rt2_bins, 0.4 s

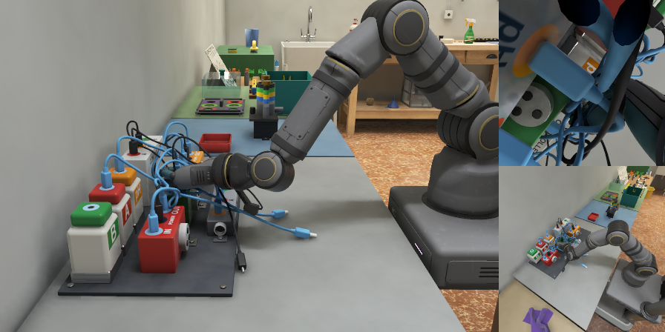R 623 5 97, 48 -86 -18, 87 49 2, 7, tips 11 29 104, 17 50 105, 3 47 106. Base. Camera 476 862 415, 0 -94 -33, -100 0 0

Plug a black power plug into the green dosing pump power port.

0 130 130 141 128 128 128 255 128 128 128 128 128 128 128 128 128 128 128 128
